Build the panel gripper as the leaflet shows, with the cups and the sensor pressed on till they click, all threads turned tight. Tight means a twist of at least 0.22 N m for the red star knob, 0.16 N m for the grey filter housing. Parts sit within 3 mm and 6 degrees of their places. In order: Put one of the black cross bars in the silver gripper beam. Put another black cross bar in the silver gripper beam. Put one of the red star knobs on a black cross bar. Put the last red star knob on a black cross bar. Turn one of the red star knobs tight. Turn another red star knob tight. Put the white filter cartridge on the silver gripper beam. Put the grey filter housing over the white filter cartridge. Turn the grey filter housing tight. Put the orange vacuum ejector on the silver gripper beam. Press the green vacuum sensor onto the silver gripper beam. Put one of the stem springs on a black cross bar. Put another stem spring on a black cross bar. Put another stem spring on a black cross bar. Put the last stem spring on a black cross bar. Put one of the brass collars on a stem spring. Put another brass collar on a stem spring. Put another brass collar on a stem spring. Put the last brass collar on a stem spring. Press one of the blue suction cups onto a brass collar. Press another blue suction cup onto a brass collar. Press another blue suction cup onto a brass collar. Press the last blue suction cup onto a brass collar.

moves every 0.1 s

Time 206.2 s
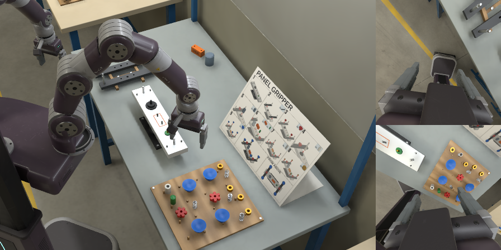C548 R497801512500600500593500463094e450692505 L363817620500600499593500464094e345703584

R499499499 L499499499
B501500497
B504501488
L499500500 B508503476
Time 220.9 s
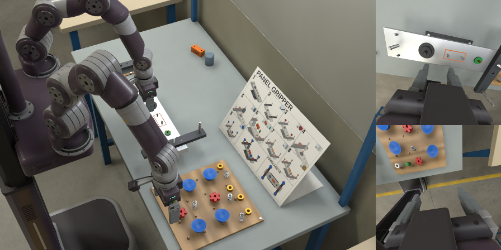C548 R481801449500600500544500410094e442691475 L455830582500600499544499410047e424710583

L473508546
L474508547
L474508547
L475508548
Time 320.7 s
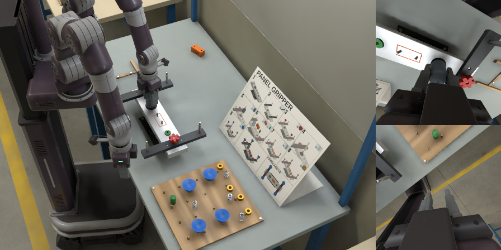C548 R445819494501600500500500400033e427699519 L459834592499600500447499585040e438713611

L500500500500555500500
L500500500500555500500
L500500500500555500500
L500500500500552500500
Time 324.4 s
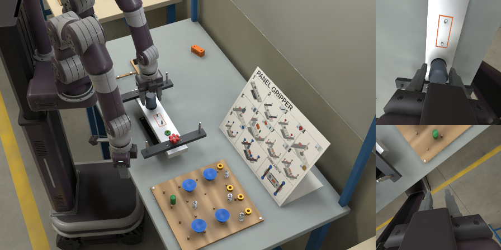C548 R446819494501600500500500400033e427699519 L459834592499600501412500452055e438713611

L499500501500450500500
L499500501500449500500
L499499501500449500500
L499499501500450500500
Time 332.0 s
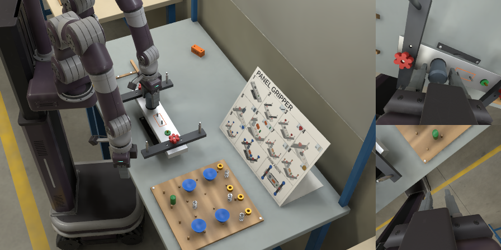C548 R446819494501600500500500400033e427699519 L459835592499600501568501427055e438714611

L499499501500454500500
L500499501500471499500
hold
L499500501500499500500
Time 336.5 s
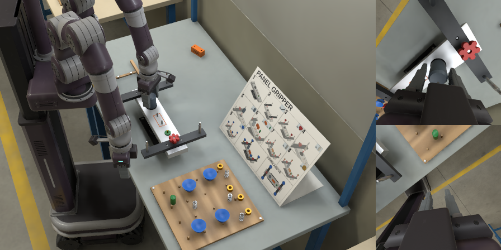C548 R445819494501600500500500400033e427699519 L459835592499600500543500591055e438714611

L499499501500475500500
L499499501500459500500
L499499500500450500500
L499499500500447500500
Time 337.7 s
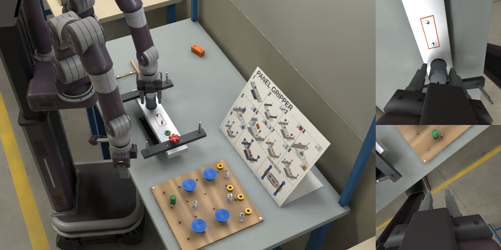C548 R446819494501600500500500400033e427699519 L459835592499600501401499484055e438714611

L499500501500447500500
L499500501500446500500
L499499501500446500500
L499499501500447500500
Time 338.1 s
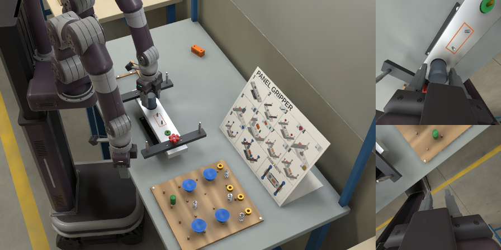C548 R446819494501600500500500400033e427699519 L459835592499600501443500418055e438714610

L499499501500447500500
L499499501500446500500
L499499501500446499500
L499500501500447499500
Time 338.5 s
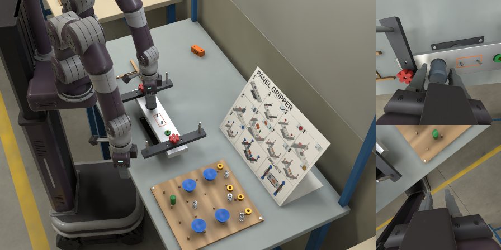C548 R446819494501600500500500400033e427699519 L459835592499600501511501401055e438714611

L499500500500459500500
L500499500500480500500
hold
hold
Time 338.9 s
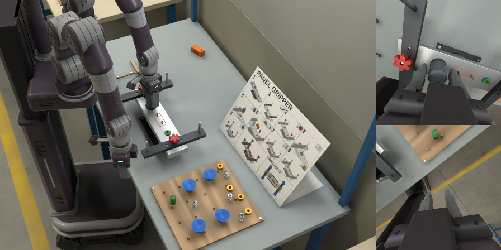C548 R446819494501600500500500400033e427699519 L459835592499600501556502417055e438714610

L499499501499501500460
L499499501499501500460
L499500501500500500460
L500500501500500500490
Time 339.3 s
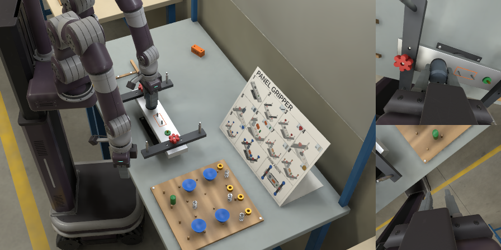C548 R445819494501600500500500400033e427699519 L459835592499600501555501417040e438714611

L500500501500511500490
L500500501500531500490
L500500501500545500500
L500500501500550500500
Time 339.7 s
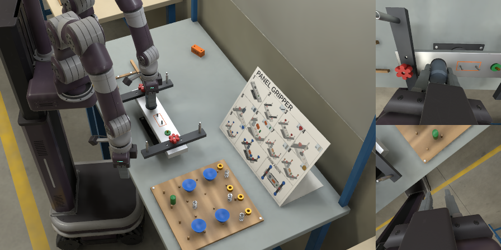C548 R445819494501600500500500400033e427699519 L459835592499600501519501402040e438714611

L500500501500550500500
L500500500500549500500
L500500500499550500500
L500500501499550500500
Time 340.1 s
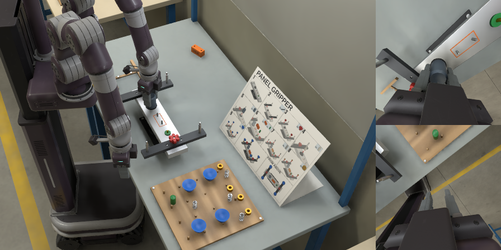C548 R445819494501600500500500400033e427699519 L459835592499600501446500416040e438714611

L499500501500550500500
L499500501500549500500
L499500501499549500500
L499500501500550500500
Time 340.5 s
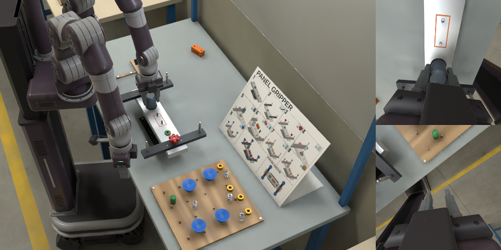C548 R446819494501600500500500400033e427699519 L459835592500600501403500475040e438714611

L499500501500550501500
L499500501500550501500
L499500501500550501500
L499500501500549501500
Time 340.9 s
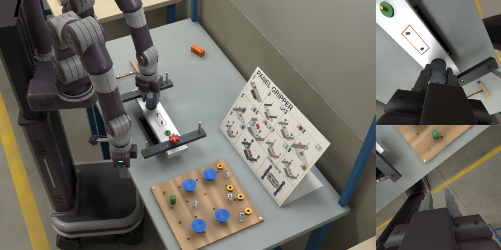C548 R445819494501600500500500400033e427699519 L459835592500600501408499540040e438714611

L500500501500549501500
L500500501500550501500
L500500501500546500500
L500500501500539500500
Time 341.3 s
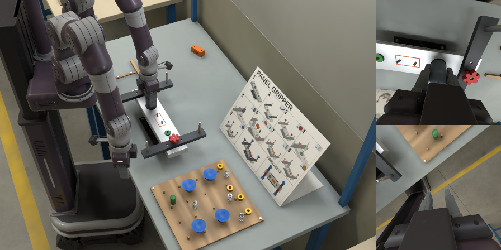C548 R445819494501600500500500400033e427699519 L459835592500600500466500594040e438714611

L500500501500531500500
L500500501500524500500
L500500501500518500500
L500500501500513500500
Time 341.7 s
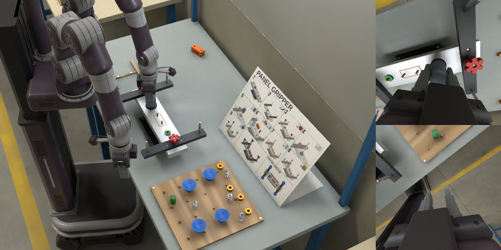C548 R445819494501600500500500400033e427699519 L459835592499600500504500600040e438714611

L500500501500508500500
L500500501500504500500
hold
hold
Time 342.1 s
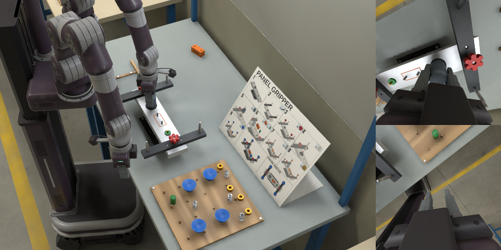C548 R445819494501600500500500400033e427699519 L459835592499600500510500599040e438714611

L500500501500501500516
hold
hold
L499499501
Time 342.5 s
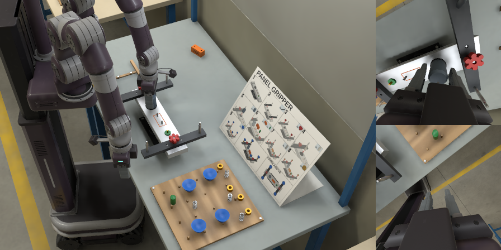C548 R446819494501600500500500400033e427699519 L459835592499600500511500599056e439714611

L499496501
L498490501
L499484501500496500500
L500478502501491500500
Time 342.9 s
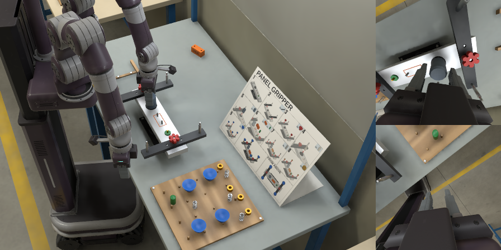C548 R446819494501600500500500400033e427699519 L459830592499600500507500600056e437711612

L502476505501486501500
L504476507500483501500
L506479510500482500500
L508483513500482500500
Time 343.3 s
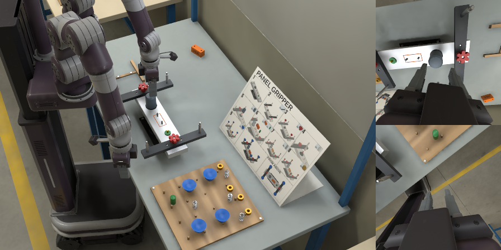C548 R445819494501600500500500400033e427699519 L462821596499600500482499598056e434704617

L510486516500482500484
L512489518501481500500
L513494520501482500500
L515497522500482500500
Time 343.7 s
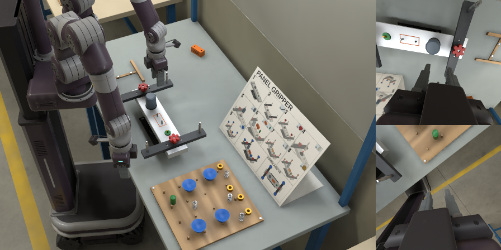C548 R445819494501600500500500400033e427699519 L467817602499600500458499591040e436701622

L516500525500482500500
L517502527501482500500
L518505528501482500500
L519507529500482500500
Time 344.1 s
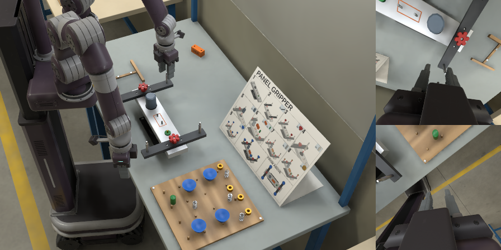C548 R446819494501600500500500400033e427699519 L475819614498600500432499574040e441703629

L519507530500482499500
L519507530501482499500
L518507530501482499500
L517508531501481499500
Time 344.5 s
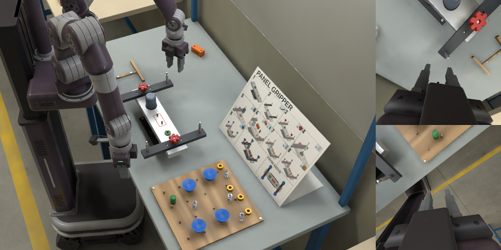C548 R446819494501600500500500400033e427699519 L484822627498600500415499552040e447706636

L516508532501481500500
L515507532500482500500
L514507532500482499500
L514507532501482499500
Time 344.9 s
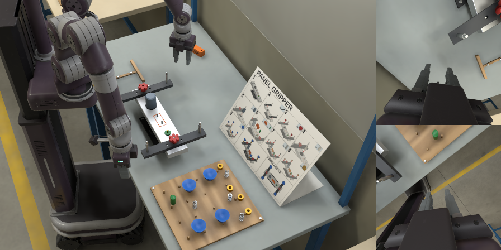C548 R446819494501600500500500400033e427699519 L490825639498600499404498529040e452710644

L513507533501482499500
L512508533501482500500
L512508534501482500500
L511507534500482499500
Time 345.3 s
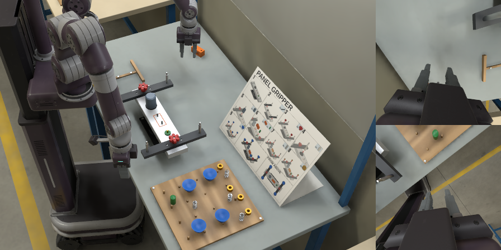C548 R446819494501600500500500400033e427699519 L496829655498600499400498499040e456715652

L510507534500482499500
L510508534501482499500
L509508534501482500500
L508507534501482500500
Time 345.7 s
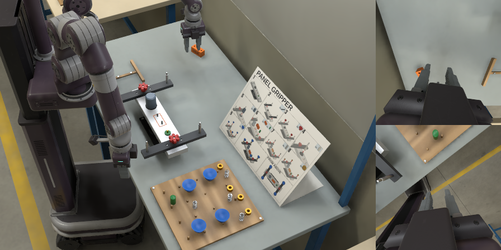C548 R446819494501600500500500400033e427699519 L501833669498600499404498471040e459721661

L508508535501482499500
L508508535501482499500
L508510534500482500500
L508513534500482500500
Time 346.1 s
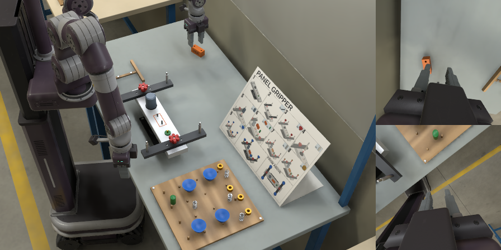C548 R446819494501600500500500400033e427699519 L505837684498600498416498446040e460727670

L507519532501482499500
L506525528501484499500
L504524520501489499500
L502519510501494499500
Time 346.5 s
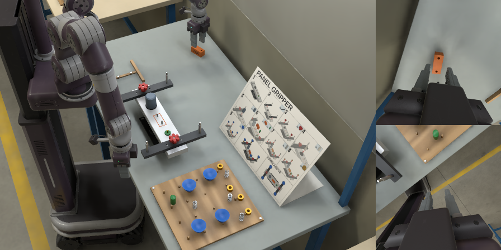C548 R446819495501600500500500400033e427699519 L507847694499600499429498430040e462739677

L500511503
L499504500
L499500500500500500500
hold
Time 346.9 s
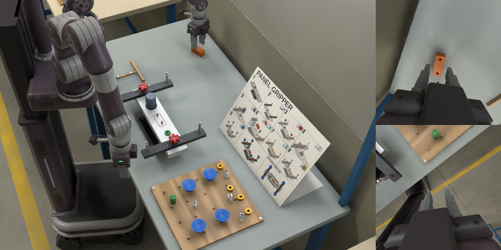C548 R446819494501600500500500400033e427699519 L507849695499600499429498429040e463742678

hold
hold
L499506499500499499500
L499513499
L499515500
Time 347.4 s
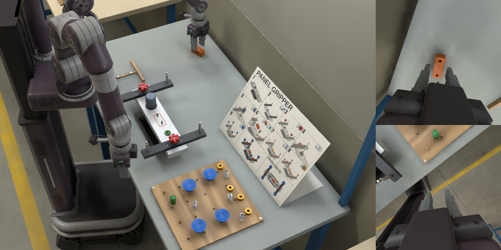C548 R446819494501600500500500400033e427699519 L507852694499600499430499428040e463744678

L500513500
L499508500
hold
hold
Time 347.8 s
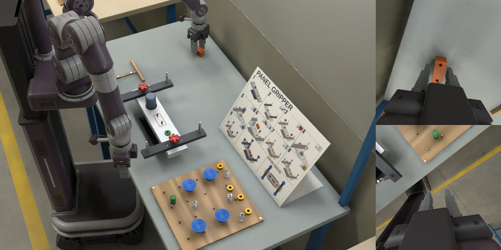C548 R446819494501600500500500400033e427699519 L507856694499600499430499429040e464747678

L499499500500500500460
hold
hold
hold
R500500500 L499498500
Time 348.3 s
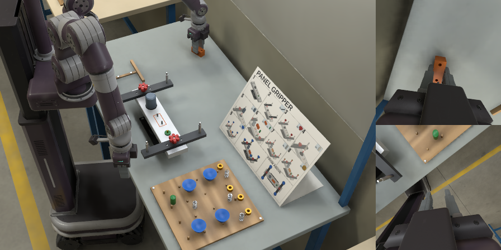C548 R446819494501600500500500400033e427699519 L507856694499600499430499429025e464748678

R504502500 L499493500
R510506499 L499487499
R520512497 L500481489501501500500
R530518495 L500479476501502500500
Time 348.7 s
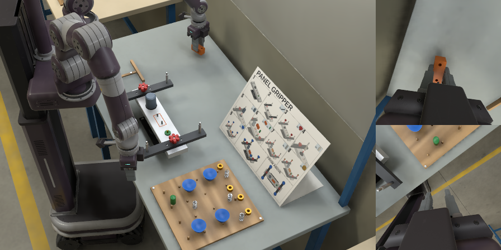C548 R452823494501600500500500400033e431702518 L507850691500600500429500429025e463743676

R538523494500500500500 L501481462500503500500
R542525494 L500487452499504500500
R543525494 L501490448499504500500
R542525495 L500491447499504501500
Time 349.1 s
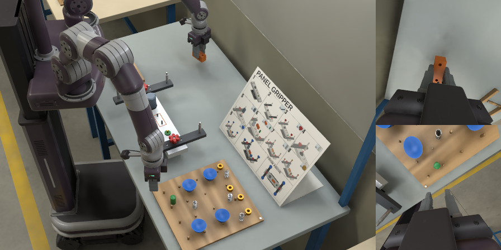C548 R471835491500600500500500400033e445714514 L508845671500600500426500433025e464734665

R538525496 L499490447499504500500
R533523496 L497490447499504500500
R522518497 L494491448499504500500
R511512499 L492491448499504500500
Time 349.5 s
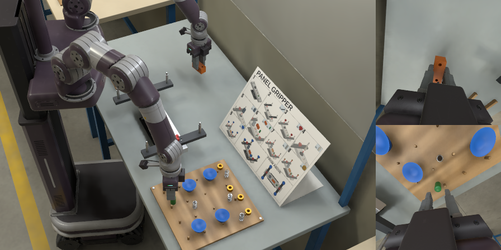C548 R483845489500600500500500400033e454726513 L507841648500600500422500438025e464730651

R503505501 L490490448499504500500
R500501501 L487490449499504501500
L485490450500504501500
L483491450500504500500
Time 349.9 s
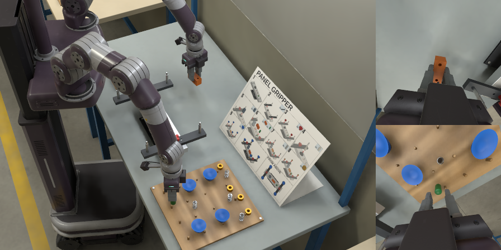C548 R484846489501600500500500400033e455728512 L502837626500600501418500442025e460725637

L480491451499504500500
L477490452499504500500
L475490453499504501500
L473490454499504501500
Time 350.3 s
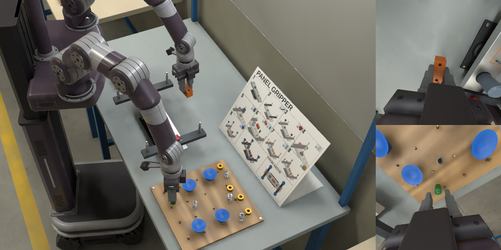C548 R484846489501600500500500400033e455728512 L493834608500600501416500446025e454721624

L470491456499504501500
L469491456499504500500
L468491457499504500500
L467491459500504501500
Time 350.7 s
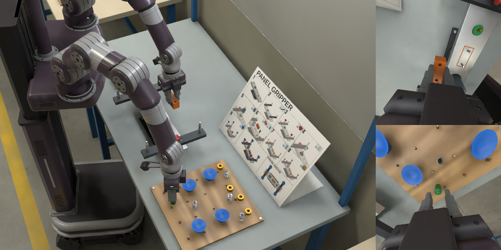C548 R484846489501600500500500400033e455728513 L479830587500600501412501452025e446717613

L469493461500504501500
L473496465499504500500
L480501476
L488504487499501501500
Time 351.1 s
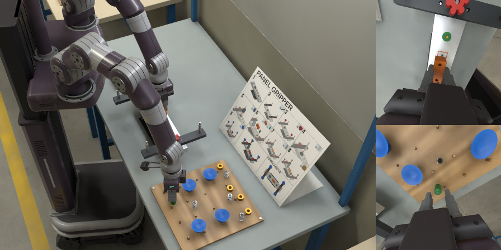C548 R483846489501600500500500400033e455728513 L469829574500600501410500456025e439717605

L495503494
L498501499
hold
hold
hold
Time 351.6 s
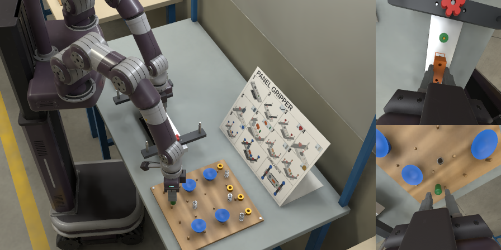C548 R484846489501600500500500400033e455728513 L468830573499600500410500456025e439718604

hold
R499498501
R498497502
hold
R499499501
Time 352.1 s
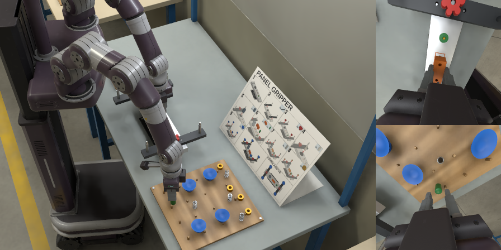C548 R483845490501600500500500400033e455727513 L469830573499600500410499456025e439718604

hold
hold
hold
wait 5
L498501502
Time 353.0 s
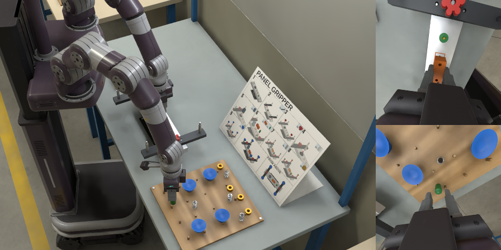C548 R483845489501600500500500400033e455727513 L469830573499600500410500456025e439718604

L498503502
L498505501
L499505501
L499504501
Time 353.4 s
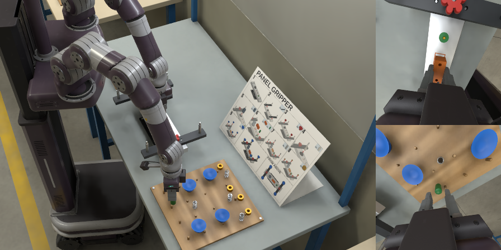C548 R483845489501600500500500400033e455727513 L468833573499600500410500456025e439719603

L499504501
L499505501
L499505501
L499504501
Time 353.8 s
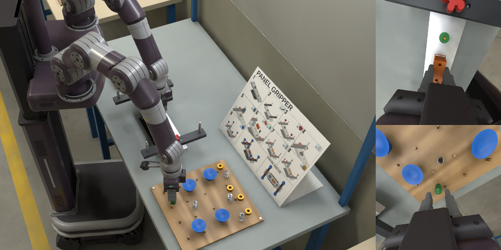C548 R483845489501600500500500400033e455727513 L468835573499600500410499456025e440721602

L499504501
L499504501
L499503501
hold
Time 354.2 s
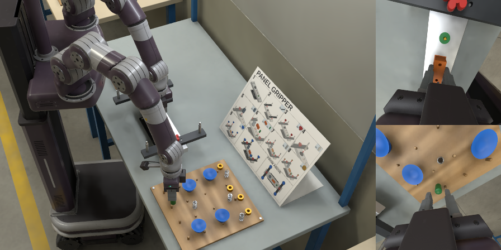C548 R483845489501600500500500400033e455727513 L468837573499600500410499456025e440723602

hold
L498500501500500500512
hold
L499499501
hold
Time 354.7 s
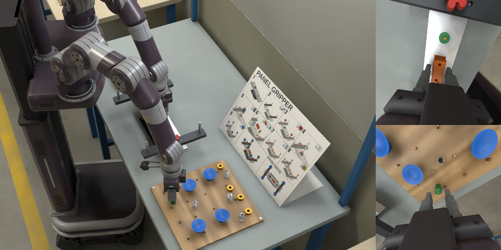C548 R483845489501600500500500400033e455728513 L468837573499600500410499456037e440723602

L499498501
R499502501 L499494501
R499507501 L499487502
R500512501 L497478509501496500500
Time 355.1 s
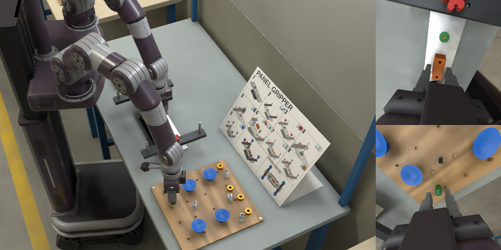C548 R484848489501600500500500400033e455729512 L468833574499600500410499456037e440721603

R499516501 L495471518501492500500
R499514501 L491473532500490500500
R498510501499500500467 L489480543500489500500
R499505501 L488488550501488500500
